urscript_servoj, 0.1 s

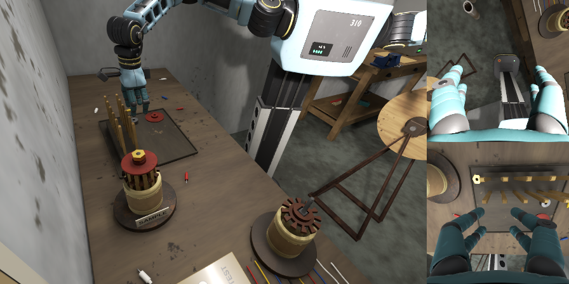R joints 63 122 -88 97 -78 68 -55, 208 -636 1021, 1 1 -100, -88 -47 -1, 42, tips 19 -29 131, 19 29 131, -19 29 131, -19 -29 131. L joints 121 43 -94 104 -64 101 -28, 421 150 1259, 0 0 -100, 0 -100 0, 112, tips 19 66 131, 19 -66 131, -19 -66 131, -19 66 131. Torso joints 808. Base. Camera 819 -469 1390, -76 13 -63, 7 99 11
servoj([1.1050, 2.1251, -1.5322, 1.6986, -1.3566, 1.1830, -0.9546]) # right
rq_move(159) # right
set_thumb([0.019, -0.029, 0.131]) # right
set_index([0.019, 0.029, 0.131]) # right
set_middle([-0.019, 0.029, 0.131]) # right
set_ring([-0.019, -0.029, 0.131]) # right
servoj([2.1127, 0.7515, -1.6383, 1.8097, -1.1142, 1.7625, -0.4804]) # left
rq_move(0) # left
set_thumb([0.019, 0.066, 0.131]) # left
set_index([0.019, -0.066, 0.131]) # left
set_middle([-0.019, -0.066, 0.131]) # left
set_ring([-0.019, 0.066, 0.131]) # left
set_torso([0.808])
set_base([0.000, 0.000, 0.0000])

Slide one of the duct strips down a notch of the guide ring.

servoj([1.1052, 2.1072, -1.5940, 1.6438, -1.3494, 1.1296, -1.0137]) # right
set_thumb([0.019, -0.030, 0.132]) # right
set_index([0.019, 0.029, 0.130]) # right
servoj([2.1121, 0.7513, -1.6390, 1.8080, -1.1152, 1.7628, -0.4822]) # left
set_base([0.000, 0.000, -0.0001])
